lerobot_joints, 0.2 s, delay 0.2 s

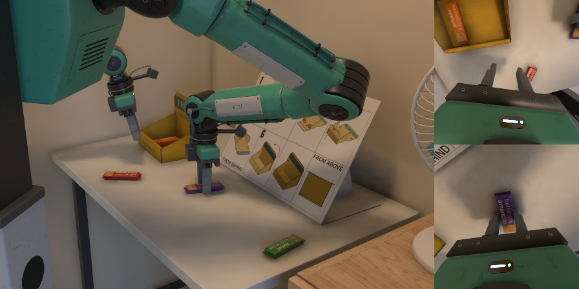R joints 37 51 -79 114 -134 75 -57, 398 -233 12, 1 0 -100, -84 -54 -1, 31. L joints 35 18 -59 101 40 -89 -3, 503 -6 96, 10 -22 -97, -91 -42 0, 46. Torso joints 761. Base. Camera -785 -590 594, 90 25 -36, 27 -96 1
{"right_j1.pos": 36.6, "right_j2.pos": 51.1, "right_j3.pos": -79.2, "right_j4.pos": 114.0, "right_j5.pos": -134.3, "right_j6.pos": 75.0, "right_j7.pos": -57.1, "right_grip.pos": 28, "left_j1.pos": 34.9, "left_j2.pos": 17.9, "left_j3.pos": -59.3, "left_j4.pos": 101.4, "left_j5.pos": 40.0, "left_j6.pos": -89.2, "left_j7.pos": -2.6, "left_grip.pos": 42, "t1.pos": 761.0, "forward.pos": 0.0, "left.pos": 0.0, "turn_left.pos": 0.0}

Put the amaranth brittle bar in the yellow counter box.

{"right_j1.pos": 36.6, "right_j2.pos": 51.0, "right_j3.pos": -79.1, "right_j4.pos": 113.8, "right_j5.pos": -134.0, "right_j6.pos": 75.0, "right_j7.pos": -57.2, "right_grip.pos": 24, "left_j1.pos": 29.8, "left_j2.pos": 22.1, "left_j3.pos": -63.2, "left_j4.pos": 110.5, "left_j5.pos": 38.8, "left_j6.pos": -87.3, "left_j7.pos": -5.6, "left_grip.pos": 46, "t1.pos": 761.1, "forward.pos": 0.0, "left.pos": 0.0, "turn_left.pos": 0.0}
